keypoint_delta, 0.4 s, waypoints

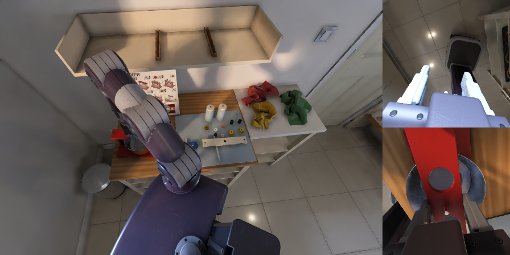R -296 748 423, 0 100 0, 4 0 100, 58. L -392 601 -171, 0 100 0, 40 0 92, 60. Base. Head -67 58. Camera 894, 0 85 53, 100 0 0

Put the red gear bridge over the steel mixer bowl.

R500502500501501510500501490 L500500500 B500500500 E501500
